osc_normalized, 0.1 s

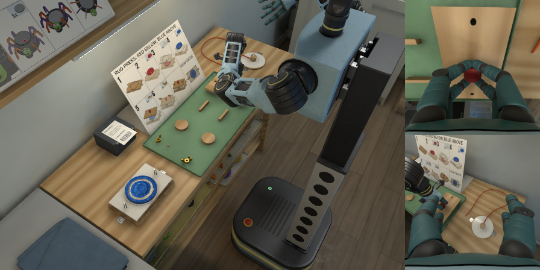R 417 -351 298, 69 46 -56, 52 -85 -5, 112, tips 19 -66 131, 19 66 131, -19 66 131, -19 -66 131. L 424 -117 62, 0 0 -100, 0 -100 0, 0, tips 20 5 129, 19 -7 131, -19 -9 130, -19 10 131. Base. Camera -142 972 1141, 36 -54 -76, -83 -55 0

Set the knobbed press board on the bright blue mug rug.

[0.000, 0.000, 0.000, 0.000, 0.000, 0.000, -1.00, 0.000, 0.000, 0.000, 0.000, 0.000, 0.000, 0.000, 0.000, 0.000, 0.000, 0.000, 0.000, 0.000, -0.003, 0.019, 0.000, 0.000, 0.000, 1.00, 0.000, 0.000, 0.000, 0.000, 0.000, 0.000, 0.000, 0.000, 0.000, 0.000, 0.000, 0.000, 0.000, 0.000, 0.000]
